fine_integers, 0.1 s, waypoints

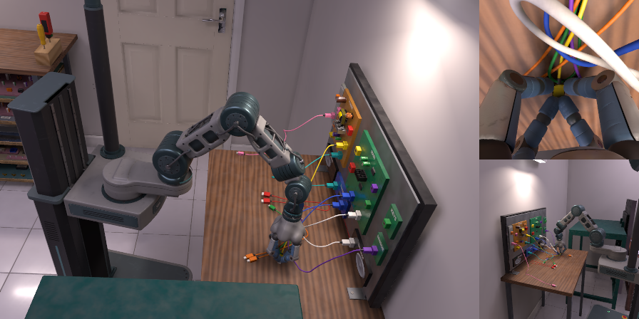R 606 -71 21, -2 -22 -98, 66 -74 15, 12, tips 0 -22 156, 21 0 156, 0 10 151, -11 0 151. Base. Camera 527 -919 1068, -9 78 -62, 98 18 9
60616,-7149,2051,27546,10266,-1438,1212,0,-2159,15622,2078,0,15566,0,954,15134,-1057,0,15125,0,0,0

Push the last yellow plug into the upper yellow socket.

59926,-8921,2238,25851,12978,-1246,0,0,-1424,15339,992,0,15127,0,923,15202,-1029,0,15196,-16,1,-5
